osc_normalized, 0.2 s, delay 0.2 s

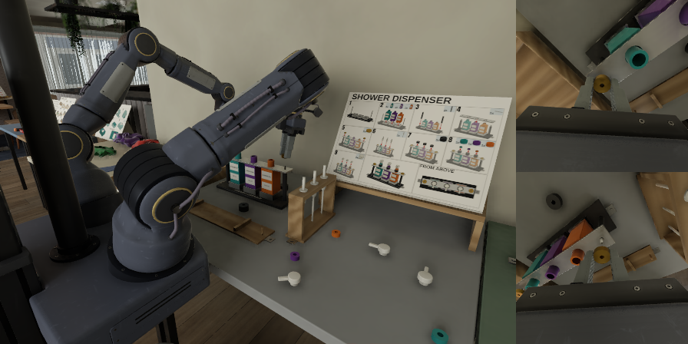R 574 -116 184, -15 9 -98, -50 -87 0, 24. L 573 161 146, 0 0 -100, -71 -70 0, 25. Base. Camera -163 -608 444, 72 60 -35, 63 -77 -2

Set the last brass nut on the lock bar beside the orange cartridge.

[-0.001, 0.004, -0.066, 0.000, 0.000, 0.000, 0.76, 0.000, 0.000, 0.000, 0.000, 0.000, 0.000, 0.74, 0.000, 0.000, 0.000]
